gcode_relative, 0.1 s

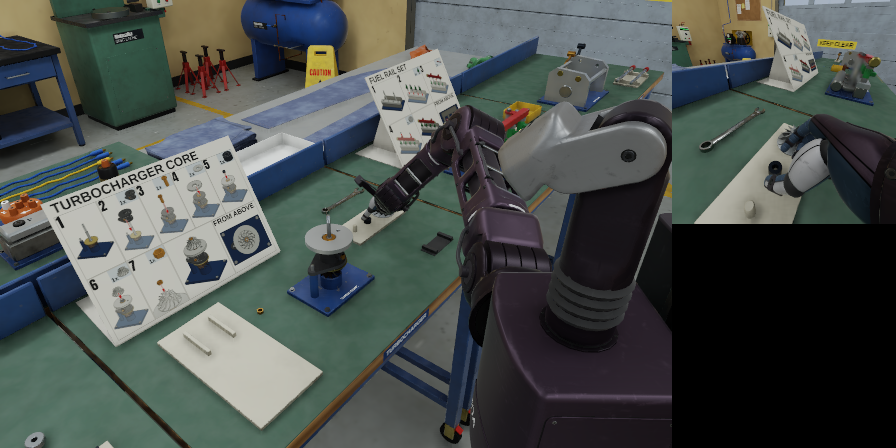R 241 -744 45, 50 -31 -81, -48 -88 3, 22, tips 13 15 105, 12 63 105, 5 36 63, -9 34 55, -18 33 50. Base. Camera 252 360 716, 6 -84 -54, -100 -5 -3

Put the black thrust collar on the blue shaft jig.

G91 G1 X0.2 Y-1.8 Z-6.2 A0.0 B0.0 C0.0 S22.1
